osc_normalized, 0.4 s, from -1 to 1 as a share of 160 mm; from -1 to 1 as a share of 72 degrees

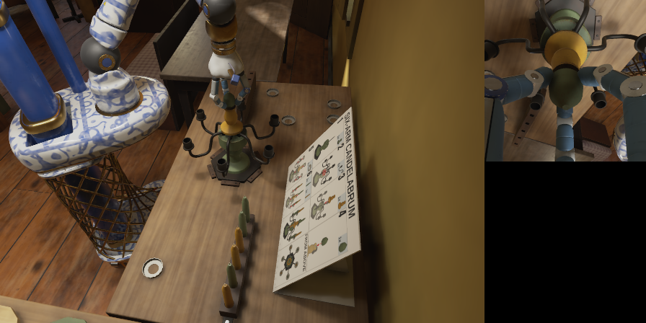R 351 -300 1027, 0 -1 -100, -80 60 -1, 27, tips 0 -21 145, 19 11 145, -19 10 146. Base. Camera 111 -998 1551, 24 64 -72, 91 -40 -5

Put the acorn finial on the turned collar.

[0.000, 0.000, 0.000, 0.000, 0.000, 0.000, 0.54, 0.000, -0.036, 0.008, 0.046, 0.025, 0.015, -0.047, 0.021, 0.009, 0.000, 0.000, 0.000]
